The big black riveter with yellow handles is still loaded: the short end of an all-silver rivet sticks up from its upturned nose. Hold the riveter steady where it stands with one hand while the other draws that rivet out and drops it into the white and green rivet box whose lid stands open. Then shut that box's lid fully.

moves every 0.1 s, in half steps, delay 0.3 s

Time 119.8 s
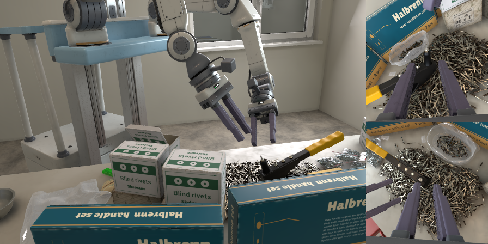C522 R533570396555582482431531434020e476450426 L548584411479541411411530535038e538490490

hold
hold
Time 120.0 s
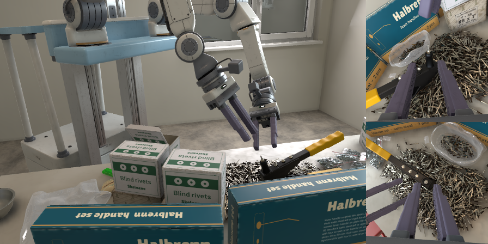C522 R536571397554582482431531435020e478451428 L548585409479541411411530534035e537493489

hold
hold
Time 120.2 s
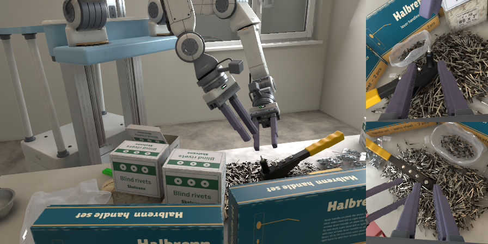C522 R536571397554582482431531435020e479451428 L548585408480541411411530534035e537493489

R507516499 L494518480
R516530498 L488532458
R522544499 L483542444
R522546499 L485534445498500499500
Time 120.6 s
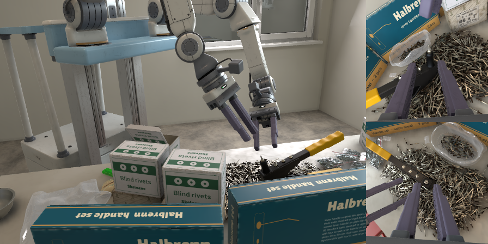C522 R536571397554582482431531435020e479451428 L548585409480541411411530534035e537493489

R521544498 L489528451
R519542497 L490522458
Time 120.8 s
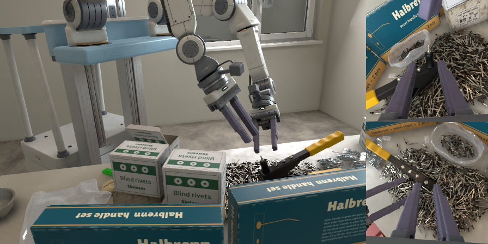C522 R537573397554582482431531435020e480453427 L547587406480541411411530534035e536496488

R515534500 L493516471
R513528501 L496508485500500500465
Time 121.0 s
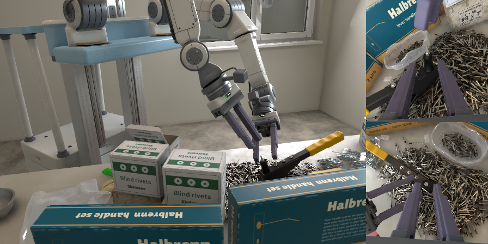C522 R539577397554582482431531435020e482457427 L546590401480541411411530534035e534501486

R511522500
R508520501
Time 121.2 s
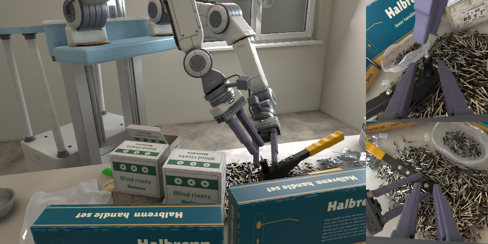C522 R541580397554582482431531435020e483461426 L545592397480541411411531534035e532505485

R504512500
hold
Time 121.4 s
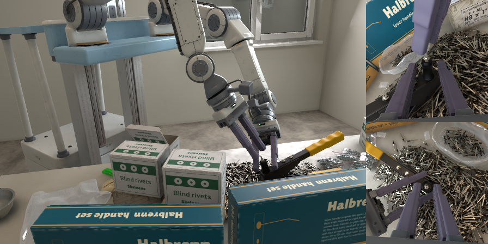C522 R542583397554582482431531435020e484463426 L545593395480541411411531534033e531507485

R500502500
R500500500500500500480
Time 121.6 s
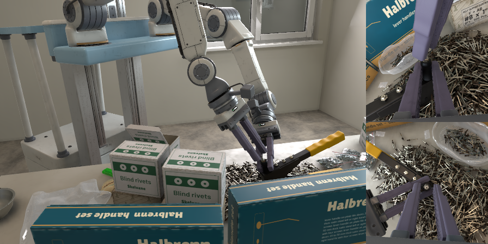C522 R543585397554582482431531435020e485465426 L545593395480541411411530534014e531507485

hold
R500500500
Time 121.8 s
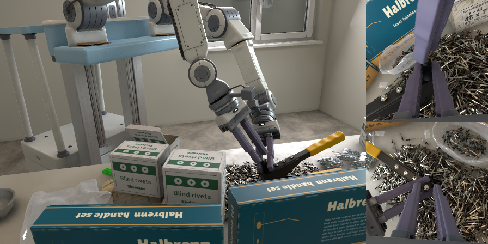C522 R543585397554582482431531435020e485466426 L545593395480541411411530534014e531507485

hold
hold
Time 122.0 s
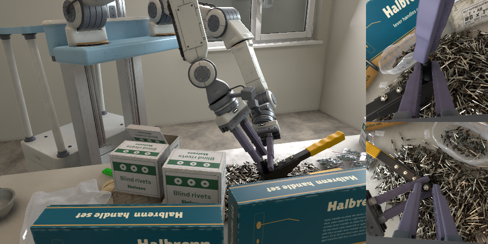C522 R543586397554582482431531435003e485466426 L545593395480541411411530534014e531507485

hold
L500500500
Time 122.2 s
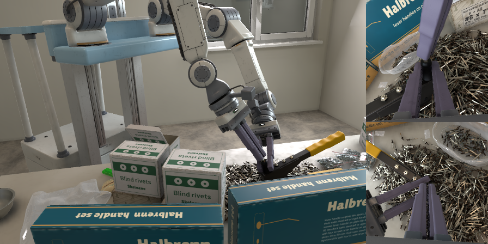C522 R543585397554582482431532435001e485466426 L545593395480541411411530534014e531507485

R496492498 L502506501
R494484499 L502512501
R490476498 L504516502
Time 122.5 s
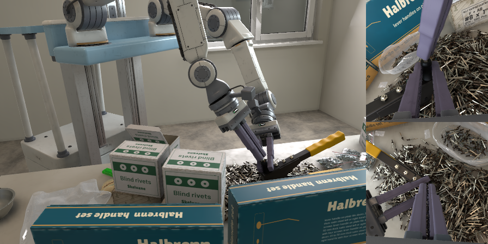C522 R543585397554582482431532435001e485466426 L545593395480541411411530534014e531507485

R490472498 L504518502
R490472498
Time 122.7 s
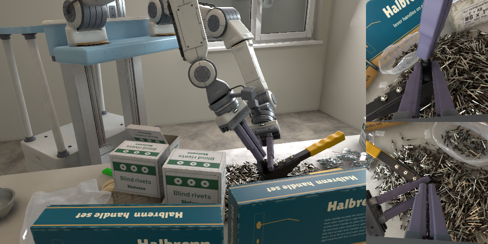C522 R543585397554582482431532435001e485466426 L545593395480541411411530534014e531507485

R488472497
R488470497
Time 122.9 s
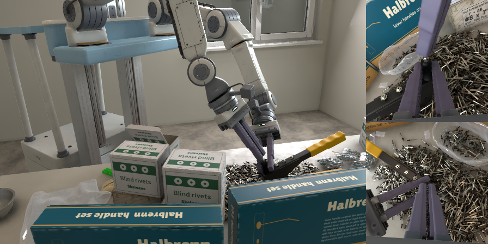C522 R542584397554582482431531435002e485464426 L545593395479540411411531534014e531508485

R486468496
R483464499502502501500
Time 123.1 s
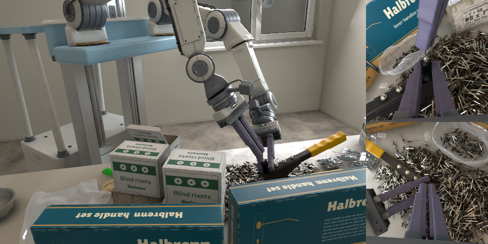C522 R542582397554582482431531435002e484462426 L545593395479539410411531534014e531509485

R474462504506504501500
R460474517514514502500 L500514504
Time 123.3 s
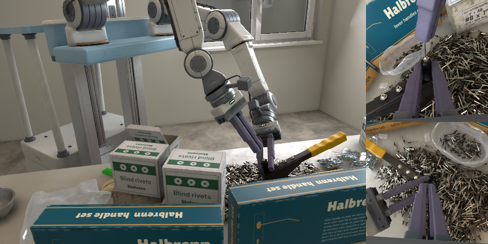C522 R541579397554582482431531435002e483460426 L545593395479539410411531534014e531509485

R443488530523522503500 L498510504
R433498538530528507500 L498506504
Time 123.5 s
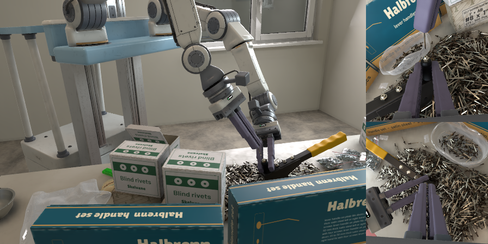C522 R539576396554582482431532435002e481457427 L545593395479539410411531534014e531509485

R426502544533530506500 L498504504
R425502546534532506500
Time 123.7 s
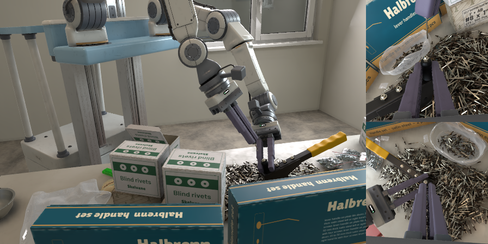C522 R536573397554583483429533438002e479454427 L545593395479539410411531534014e531509485

R424504549534532506500
R424504549536532507500
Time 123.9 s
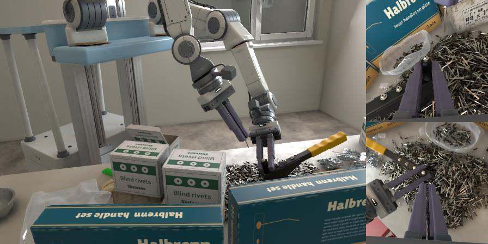C522 R531573400551585485424537446002e478451427 L545593395479539410411531534014e531509485

R424504548536532507500
R424502548534532506500
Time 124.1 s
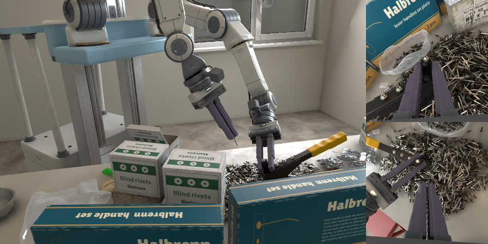C522 R525573404549587489419540457002e476449427 L545593395480540410411531534014e531508485

R424502548534534508500
R425502550534532506500
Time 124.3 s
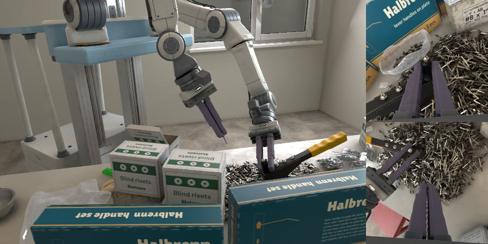C522 R518573408546588493415542469002e473447427 L545593395480540411411531534014e531508485

R425502550534532506500
R426502548534532506500
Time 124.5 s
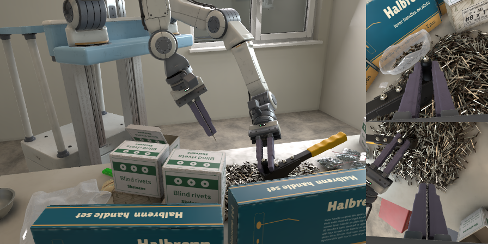C522 R512574412544590498412543482002e471445426 L545593395480540410411531534014e531508485

R426502548534532506500
R426502548536532507500
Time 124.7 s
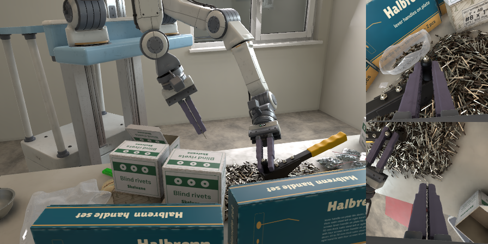C522 R506574416542591503410542495002e469444425 L545593395480540411411531534014e531508485

R426502548536532507500
R426502548534532506500
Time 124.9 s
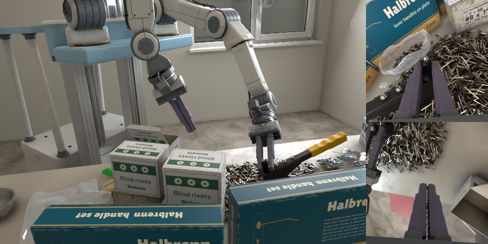C522 R500574420541591508409541507002e466443423 L545593395480540411411531534014e531508485

R429500547533532506500
R438500543528528506500
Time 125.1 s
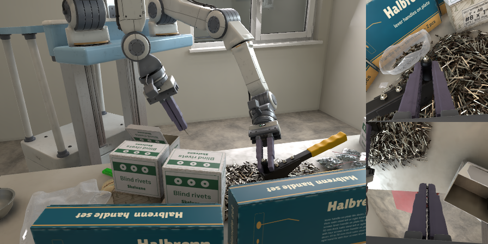C522 R493574424541590513409538520002e464443421 L545593395480540411411531534014e531508485

R451500533524522506500
R469500521515514505500
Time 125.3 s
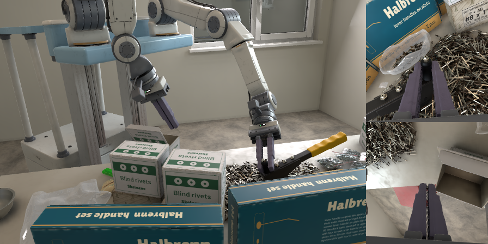C522 R487574428540590519411533532002e460444418 L545593395480540411411531534014e531508485

hold
hold
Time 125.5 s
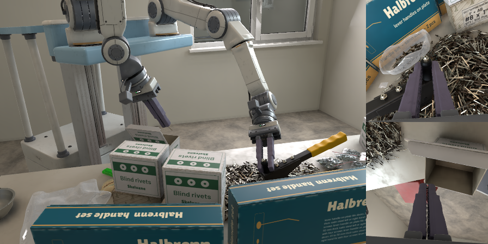C522 R482574431541588523414529542002e457444415 L545593395480540411411531534014e531508485

hold
hold
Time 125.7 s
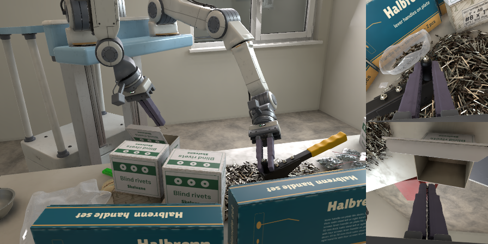C522 R478574434541588526416525548002e454445413 L545593395480540411411531534014e531508485

R499520502
R499540502
